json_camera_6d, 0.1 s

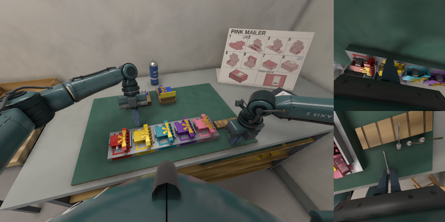R 274 122 513, 0 69 72, 98 -15 14, 8. L -126 49 537, 13 96 27, 97 -17 15, 0. Base. Head 0 46. Camera 1310, 0 -70 -72
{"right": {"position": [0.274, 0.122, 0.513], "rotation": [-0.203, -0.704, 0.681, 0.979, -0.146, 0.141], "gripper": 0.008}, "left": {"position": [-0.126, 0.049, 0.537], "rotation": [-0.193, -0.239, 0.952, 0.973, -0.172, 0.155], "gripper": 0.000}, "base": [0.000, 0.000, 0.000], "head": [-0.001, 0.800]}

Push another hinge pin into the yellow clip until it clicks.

{"right": {"position": [0.265, 0.105, 0.493], "rotation": [-0.203, -0.705, 0.679, 0.979, -0.147, 0.141], "gripper": 0.000}, "left": {"position": [-0.126, 0.049, 0.537], "rotation": [-0.193, -0.239, 0.952, 0.973, -0.172, 0.155], "gripper": 0.000}, "base": [0.000, 0.000, 0.000], "head": [0.000, 0.800]}
